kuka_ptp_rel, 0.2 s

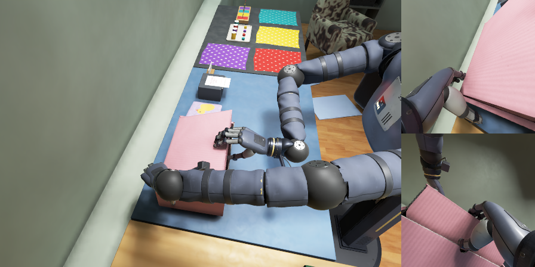R joints 70 -4 -101 90 -19 -97 99, 579 137 956, 81 1 -59, 59 0 81, 59, tips 14 9 124, 21 84 125, 4 84 125, -13 83 122, -27 80 109. L joints 93 25 -127 31 -18 51 114, 746 269 900, 5 -5 -100, -67 73 -7, 96, tips 15 12 123, 21 -105 124, 4 -107 125, -13 -107 122, -28 -105 102. Torso joints 658. Base. Camera 551 649 1588, 14 -66 -73, -98 -19 -1

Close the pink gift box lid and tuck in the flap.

R: PTP_REL {A1 0.02, A2 0.00, A3 -0.05, A4 -0.01, A5 0.03, A6 0.00, A7 0.06}
R: GRIP(58.2)
R: SET_thumb({thumb_x -0.1, thumb_y -1.0, thumb_z -0.1})
L: PTP_REL {A1 -0.03, A2 -0.03, A3 0.01, A4 -0.05, A5 0.00, A6 0.01, A7 -0.01}
L: SET_index({index_x 0.4, index_y -1.0, index_z -1.1})
